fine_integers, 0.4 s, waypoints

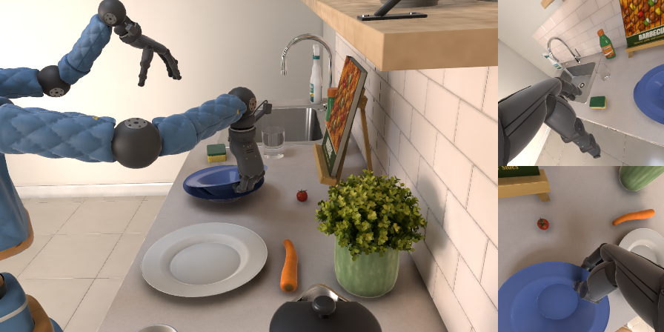R 607 -379 86, 10 62 -78, -14 -77 -62, 0, tips 18 36 121, 24 50 123, 6 51 122, -14 58 119. L 597 -31 311, 0 0 -100, -100 0 0, 96, tips 17 13 122, 29 -106 123, 6 -107 125, -18 -107 121. Camera -41 -1174 558, 59 70 -39, 75 -66 -6
60730,-37924,8589,-24591,2141,-706,0,1789,3648,12106,2380,5023,12273,560,5123,12242,-1358,5788,11925,59655,-3052,31097,22223,-22199,-36,9600,1691,1263,12196,2906,-10599,12348,560,-10692,12459,-1799,-10700,12100

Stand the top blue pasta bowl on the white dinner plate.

60670,-38650,9273,-21691,1877,-969,0,2183,6519,10838,2175,2984,11417,560,4023,11842,-1364,5754,11925,59664,-3026,31063,22227,-22196,-20,9600,1691,1263,12197,2906,-10599,12349,560,-10692,12459,-1799,-10700,12100
